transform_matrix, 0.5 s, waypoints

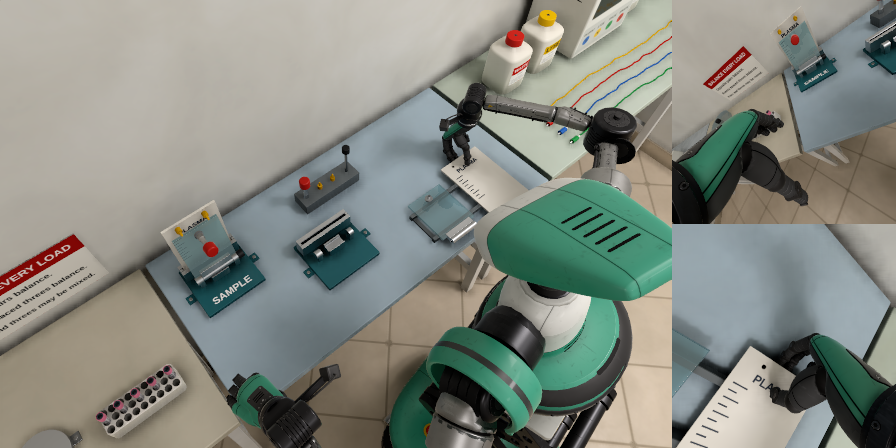R 445 -401 25, -54 11 -83, 82 -17 -55, 32, tips 15 23 124, 24 70 125, 6 70 125, -10 40 66, -21 39 59. L 337 467 221, 0 0 -100, -100 0 0, 96, tips 15 12 123, 21 -106 124, 4 -106 125, -13 -107 122, -28 -104 102. Base. Camera 79 531 1201, 36 -38 -85, -76 -65 -3
right matrix: 0.197 0.818 -0.540 0.445 0.980 -0.166 0.107 -0.401 -0.002 -0.551 -0.835 0.025; gripper: 0.032; thumb: 0.015 0.023 0.124; index: 0.024 0.070 0.125; middle: 0.006 0.070 0.125; ring: -0.010 0.040 0.066; little: -0.021 0.039 0.059
left matrix: 0.000 -1.000 -0.001 0.337 -1.000 0.000 -0.001 0.467 0.001 0.001 -1.000 0.221; gripper: 0.096; thumb: 0.015 0.012 0.123; index: 0.021 -0.106 0.124; middle: 0.004 -0.106 0.125; ring: -0.013 -0.107 0.122; little: -0.028 -0.104 0.102
base: 0.000 0.000 0.000

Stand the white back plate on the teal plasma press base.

right matrix: 0.198 0.817 -0.542 0.431 0.980 -0.166 0.108 -0.398 -0.001 -0.552 -0.834 0.025; middle: 0.007 0.071 0.126
left matrix: 0.000 -1.000 0.000 0.336 -1.000 0.000 -0.001 0.467 0.001 0.000 -1.000 0.221
